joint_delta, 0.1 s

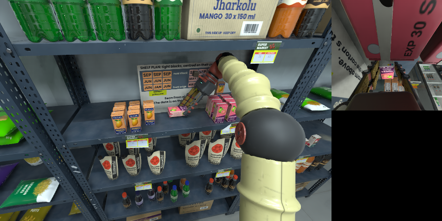R joints 18 18 8 62 35 100 73, 627 -25 37, 2 59 -81, -100 -3 -5, 45. Torso joints 34. Base. Head -10 32. Camera 65 175 397, 83 -15 -53, -17 -98 0

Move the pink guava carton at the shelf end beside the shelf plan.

R501517493483489515526491 B500500500 E500501
